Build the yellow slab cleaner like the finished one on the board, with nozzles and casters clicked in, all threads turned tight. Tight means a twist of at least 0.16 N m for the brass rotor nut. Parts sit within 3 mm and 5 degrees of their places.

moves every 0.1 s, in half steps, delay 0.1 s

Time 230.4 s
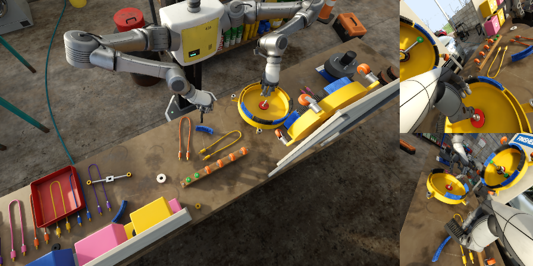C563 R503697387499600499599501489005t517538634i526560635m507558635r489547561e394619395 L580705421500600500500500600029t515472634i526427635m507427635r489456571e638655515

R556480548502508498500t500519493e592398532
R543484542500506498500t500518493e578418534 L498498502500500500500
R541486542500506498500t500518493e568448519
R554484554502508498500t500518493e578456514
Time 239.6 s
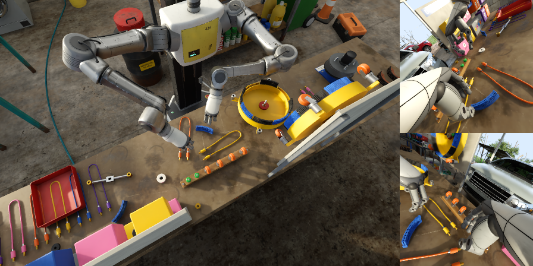C563 R477714346514597517583498445022t515531634i526570635m506570636r489543571e385627398 L507723387501600501521499598029t515472634i526427635m507427635r489456571e596673443

R422520416504512500500e498532486 L487530495498502500500
R423528418504512498500e508532479 L498516500
R423538418504512498500 L500506500
R429548425504512498500
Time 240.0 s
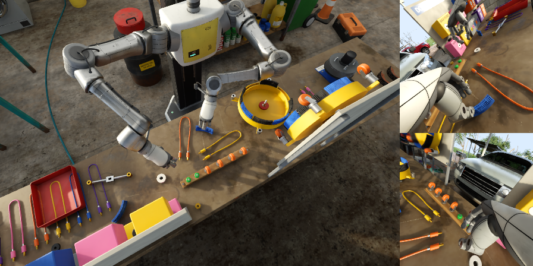C563 R460719327518596520578499437022t515531634i526570635m506570636r489543571e382635396 L502730384501600501523499597029t515472634i526427635m507427635r489456571e592677441

R441558438504512500500
R457560456502510500500
R473556473502508500500
R487546487500506500500
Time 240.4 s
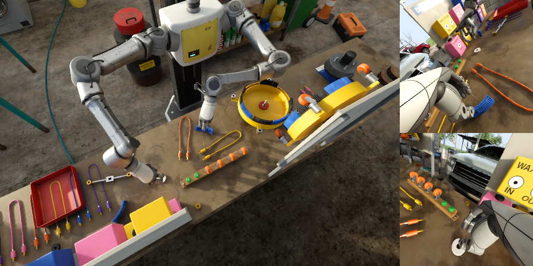C563 R446731313521595522572500431022t515531634i526570635m506570636r489543571e385644390 L502730384501600501523499597029t515472634i526427635m507427635r489456571e592678441

R494534497500504500500e505532489
R498516502e499526494
R500504504e502514496
L500498504
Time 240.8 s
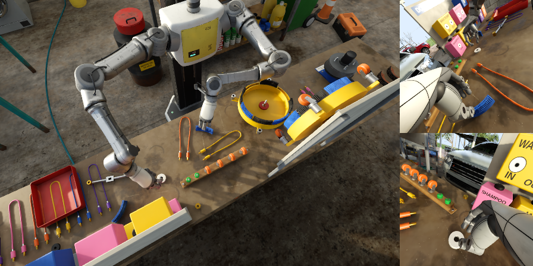C563 R444739311522595522570500429022t515531634i526570635m506570636r489543571e386650388 L502730384501600500523499597029t515472634i526427635m507427635r489456571e592678441

hold
hold
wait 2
R504496504 L502498504
hold
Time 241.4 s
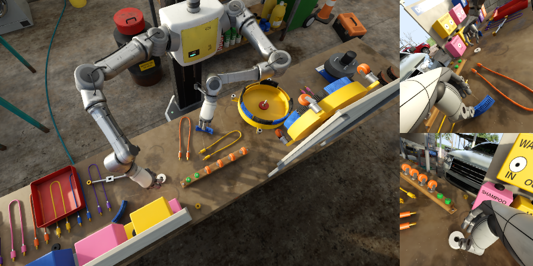C563 R444740311522595522570500429022t515531634i526570635m506570636r489543571e386650388 L502730384501600501523499597029t515472634i526427635m507427635r489456571e592678441

hold
R500496504
hold
Ri500501500
Rt499493502i499510502m500493495
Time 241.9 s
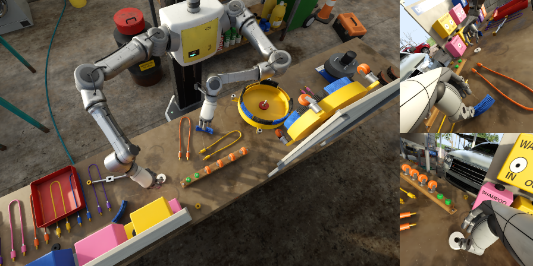C563 R445739311522595522570500429022t515531634i526570635m506570636r489543571e386650388 L503730384501600501523499597029t515472634i526427635m507427635r489456571e592678441

Rt496479503i497525503m499480478
Rt495467500i494534500m499479461
Rt495467497i495531497m500486459
Ri494518496m501497473
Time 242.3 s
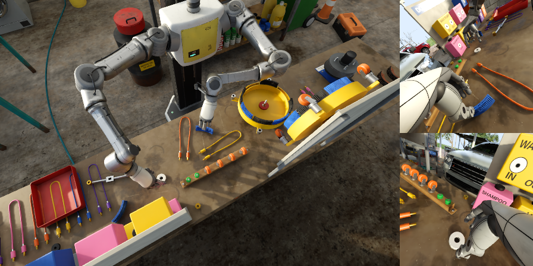C563 R445739311522595522570500429052t511505636i521600637m505548604r489543571e386650388 L503730384501600501523499597029t515472634i526427635m507427635r489456571e592678441

Rm501499487
Rm501499494
Ri499500500m500501495
R502498504t500504501i499497501 L500502502
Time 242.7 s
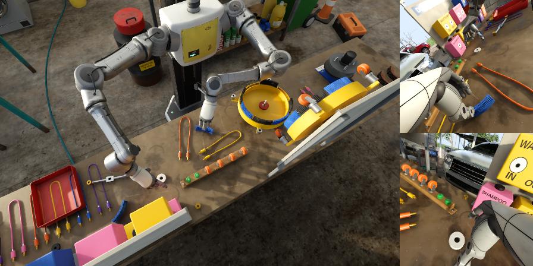C563 R445739311522595522570500429073t509490633i517612634m507546583r489543571e386650388 L503730384501600501523499597029t515472634i526427635m507427635r489456571e592678441

R502502504t501508501i499494501m500501498 L500510504
R503506506t502510501i500491501 L501524506498500502500
R503506506t502510500i500490500 L503538506
R503506506t501509500i500490500 L502546504e501532506
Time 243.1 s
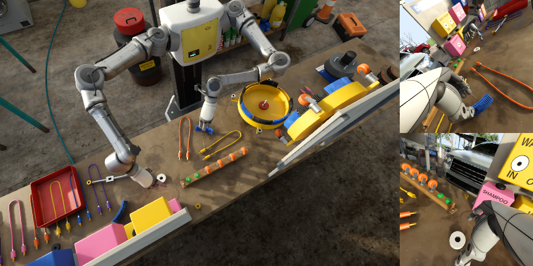C563 R445741312522595522570500429060t510500634i516604636m507547580r489543571e386651388 L502733385500600500523500597029t515472634i526427635m507427635r489456571e592680442

R505506506t502509497i500490498 L500542504500498500500e496526502
R503506506t502509493i500490494 L500534504
R502506504t502509491i500490491 L500522504
R502506504t501504495i500496495 L500512504
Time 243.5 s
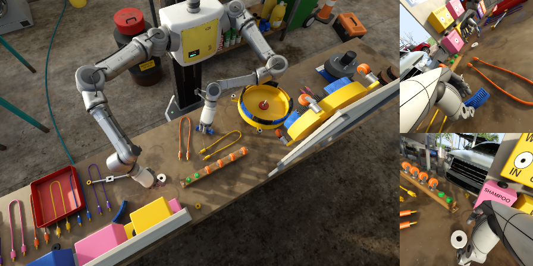C563 R446743312522595522570500429040t513512630i516589631m507547580r489543571e386652388 L503742385500600500522500598029t515472634i526427635m507427635r489456571e592686443

R503506506t501504495i500496495
R503506506t500502500i500498500 L502500502
R503506506498502500500t500499501i500500499
R503506506t500501498i500499498e500514496
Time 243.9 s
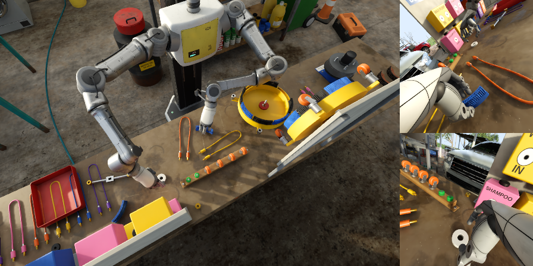C563 R446745312522595522570500429033t514517625i516584626m507547580r489543571e387652387 L503743385500600500522500598029t515472634i526427635m507427635r489456571e592687443

R503506506t500502501i500497499e499520494
R502506504t500500499i500500499e502516496
R504506504t500500501i500499500e507510493
R503506506t500504499i500496499m500500499r500500499
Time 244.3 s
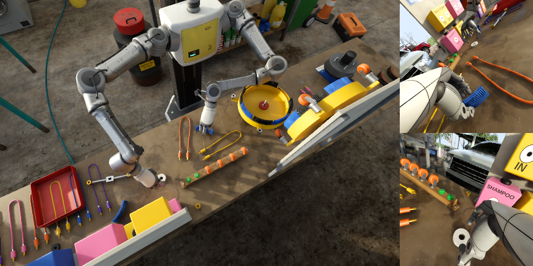C563 R447747313522595521569500428032t514517625i516583625m507547580r489543571e386654388 L503743385500600500522500598029t515472634i526427635m507427635r489456571e592687443

R503506506t500501498i500500499m500499500r500500501
R503506506t500503499i500498499m500500499r501500500
R505506506t500499498i500502499m500500501r500500501
R505506506t500499499i500502500
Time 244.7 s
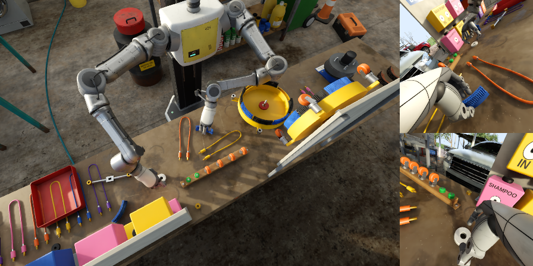C563 R447749313522595521569500428029t514519624i516581624m507547580r490543571e386655387 L503743385500600500522500598029t515472634i526427635m507427635r489456571e592687443

R503506506
R503506506
R505506506
R504506504
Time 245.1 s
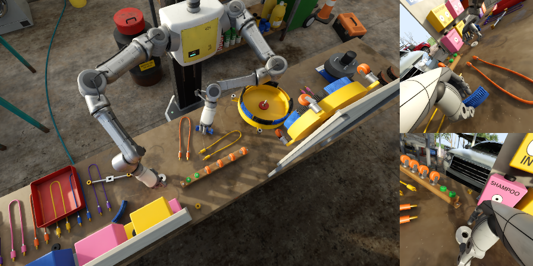C563 R448751314522595521569500428031t514518623i516583624m507547581r489543572e386656387 L503743385500600500522500598029t515472634i526427635m507427635r489456571e592687443

R502508504
R503506506
hold
hold
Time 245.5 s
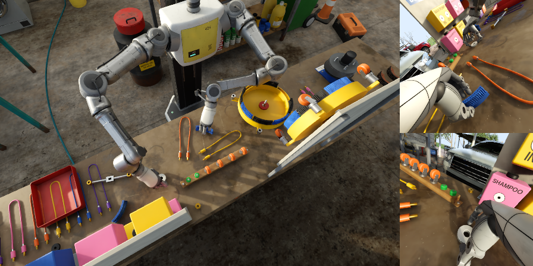C563 R448753314522595521569500428031t514518623i516583624m507547581r489543572e387657386 L503743385500600500522500598029t515472634i526427635m507427635r489456571e592687443

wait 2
R500496502t500503499i500497499
Rt501505500i501495500
R500498502
Ri501495500
Rt500498500i500498499
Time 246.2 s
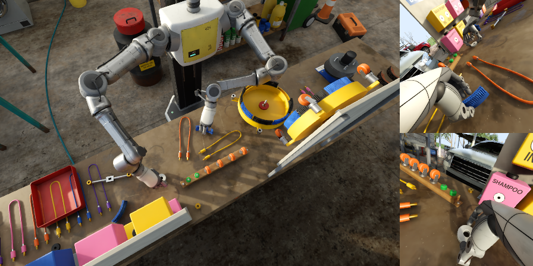C563 R448752314522595521569500428025t515522623i517580624m507547581r489543572e387657386 L503743385500600500522500598029t515472634i526427635m507427635r489456571e592687443

Rt500501499i500496498m500500498r500500498
Rt500503500i500496499m500500496r500500497
Rt500505499i500495499r500500497
R500496504500498498500t500505499m500500497r500500497
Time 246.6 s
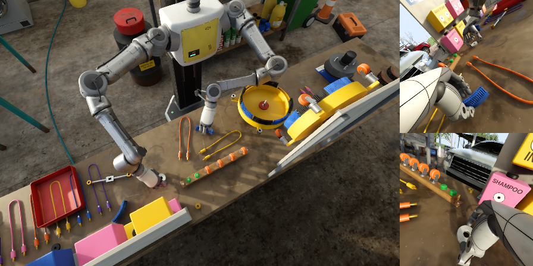C563 R448752314522595521569500428025t515521622i517577623m507547579r489543570e387657386 L503743385500600500522500598029t515472634i526427635m507427635r489456571e592687443

Rt500505499m500500497r500500497
R500496502500500500500t500505499m500500497r500501497
R500496502t500505499i500496499
R500492502t500505499
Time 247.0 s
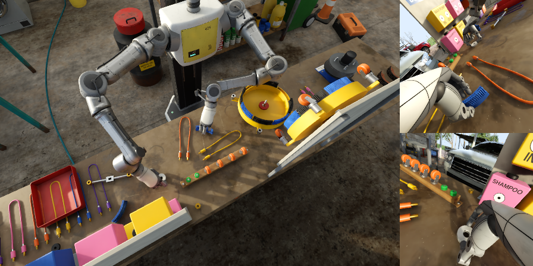C563 R448752314523595522570500428023t515522622i517576623m507547574r489544566e387657387 L503743385500600500522500598029t515472634i526427635m507427635r489456571e592687443

R500490502
R502486504t500505499i500495499
R502482504t500506499i501494499m500501498r500501499
R502474504t500505499i501495499m500500497r500501497
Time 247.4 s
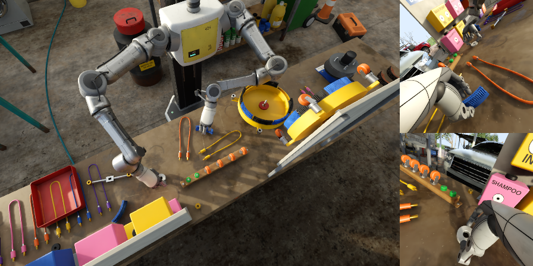C563 R448751314523595522570500428023t515523622i517576623m507547574r489544565e386657387 L503743385500600500522500598029t515472634i526427635m507427635r489456571e592687443

R502468504t500504499i500496499m500501498r500501498
R503460506
R505450510498500502500e499468508
R515434523t500504500
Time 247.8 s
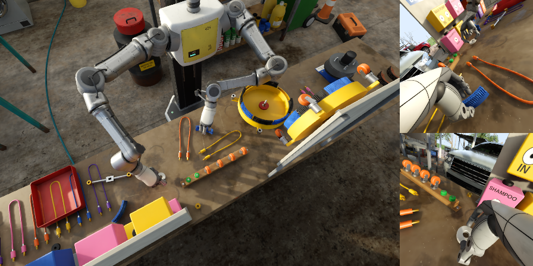C563 R448745314523595521570499428023t515523622i517576623m507548571r489546563e385653388 L503743385500600500522500598029t515472634i526427635m507427635r489456571e592687443

R526420533496500502500
R535414546496500504500t500505500i501495499m500500499
R543412558496500504500t500506499i501494499m500500498r500500499
R549416565496500504500t500507498i501493498r500501498
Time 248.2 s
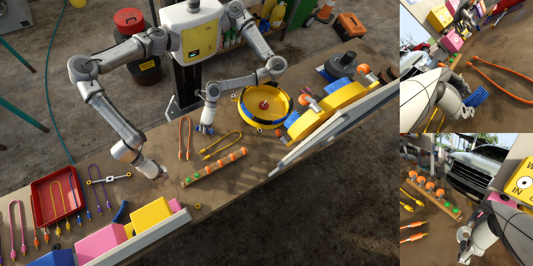C563 R453730320520596519570499428023t515523622i517576623m507548571r489546563e381643394 L503743385500600500522500598029t515472634i526427635m507427635r489456571e592687443

R554424569496500504500t500508498i501492498m500500498e487466526
R558432574496500504500t500509498i501491497e490472521
R561438578496500504500t500509498r500500499e492480517
R563446582t501510498i502490497
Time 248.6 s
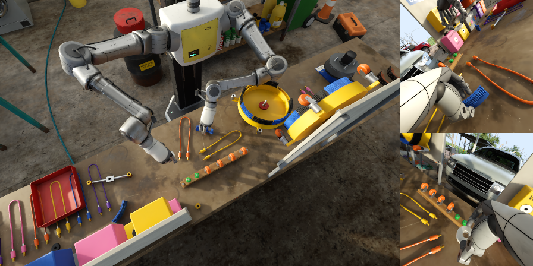C563 R464713334517597516570500428023t515523622i517576624m507548569r489547561e377635401 L503743385500600500522500598029t515472634i526427635m507427635r489456571e592687443

R566452583498500502500t501510498
R566460583496500504500
R566464583
R559472576498500502500
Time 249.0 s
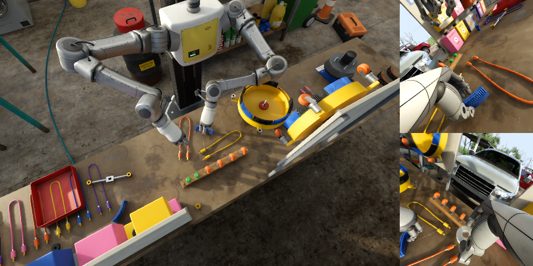C563 R476704349514598513569500428023t515523622i518576624m507548568r489546560e376633403 L503743385500600500522500598029t515472634i526427635m507427635r489456571e592687443

R549482563498500502500
R537496548498498502500e524488483
R524506534e521492486
R512506519500500500500t501508498i501491497m500501499e511498491
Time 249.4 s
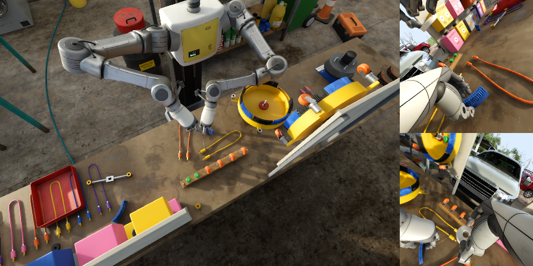C563 R488699364512599511569500428023t515523622i518576624m507548568r489546560e380630400 L503743385500600500522500598029t515472634i526427635m507427635r489456571e592687443

Rt501505499i500494498e506500495
Ri500495498m500500501r500500501
Rm500499502r500499502
Rm500499503 Lt500499500i500502500m500501500
